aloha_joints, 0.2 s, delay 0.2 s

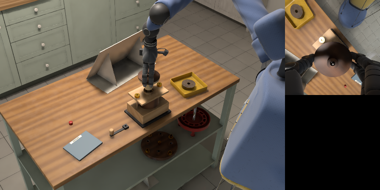R joints 131 31 -119 120 -68 26 63, 645 -122 1094, 1 -1 -100, -38 93 -1, 99, tips 0 -62 177, 15 58 178, -15 59 178. Torso joints 660. Camera 24 1093 2122, 36 -67 -64, -87 -49 1
[2.281, 0.538, -2.079, 2.099, -1.185, 0.449, 1.108, 0.65, 0.000, -0.062, 0.177, 0.015, 0.058, 0.178, -0.015, 0.059, 0.178, 0.660]

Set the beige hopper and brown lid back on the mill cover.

[2.277, 0.539, -2.079, 2.100, -1.184, 0.443, 1.109, 0.55, 0.000, -0.040, 0.176, 0.015, 0.041, 0.177, -0.015, 0.043, 0.177, 0.660]
